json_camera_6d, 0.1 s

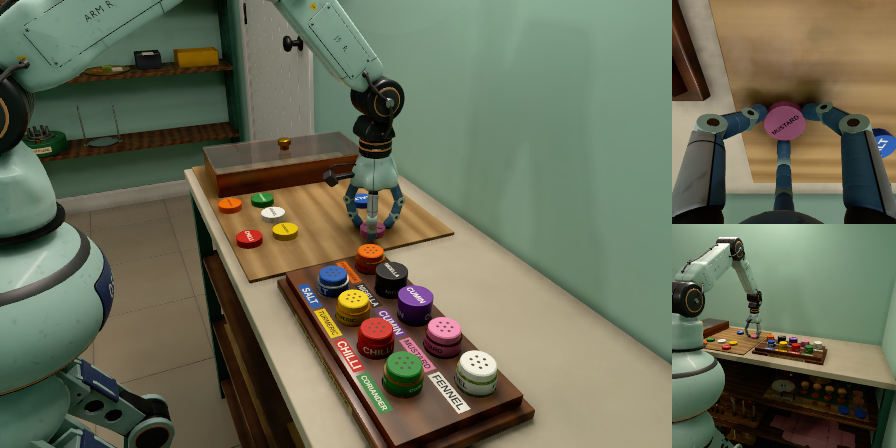R 72 2 984, 1 88 48, 11 -47 87, 47, tips 0 -30 147, 28 16 147, -28 16 146. Base. Camera 494, 0 -88 -47
{"arm": {"position": [0.072, 0.002, 0.984], "rotation": [-0.994, -0.046, 0.096, 0.106, -0.475, 0.874], "gripper": 0.047, "thumb": [0.000, -0.030, 0.147], "index": [0.028, 0.016, 0.147], "middle": [-0.028, 0.016, 0.146]}, "base": [0.000, 0.000, 0.000]}

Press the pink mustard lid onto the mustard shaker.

{"arm": {"position": [0.072, 0.005, 0.985], "rotation": [-0.994, -0.045, 0.096, 0.106, -0.475, 0.874], "gripper": 0.032, "thumb": [0.000, -0.029, 0.147], "index": [0.026, 0.015, 0.147], "middle": [-0.027, 0.016, 0.146]}, "base": [0.000, 0.000, 0.000]}
